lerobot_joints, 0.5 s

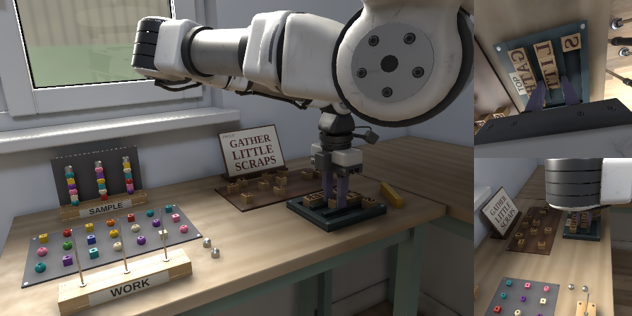R joints -6 96 106 124 94 73 -7, 472 -315 25, 0 0 -100, -94 35 0, 32. Torso joints 633. Base. Camera 129 339 336, 67 -69 -27, -72 -69 -6
{"j1.pos": -6.3, "j2.pos": 96.3, "j3.pos": 106.4, "j4.pos": 124.2, "j5.pos": 94.1, "j6.pos": 72.8, "j7.pos": -7.4, "grip.pos": 29, "t1.pos": 632.5, "forward.pos": 0.0, "left.pos": 0.0, "turn_left.pos": 0.0}

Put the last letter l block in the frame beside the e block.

{"j1.pos": -5.0, "j2.pos": 97.9, "j3.pos": 102.7, "j4.pos": 117.8, "j5.pos": 88.9, "j6.pos": 75.0, "j7.pos": -1.5, "grip.pos": 31, "t1.pos": 632.5, "forward.pos": -0.2, "left.pos": 0.1, "turn_left.pos": 0.0}
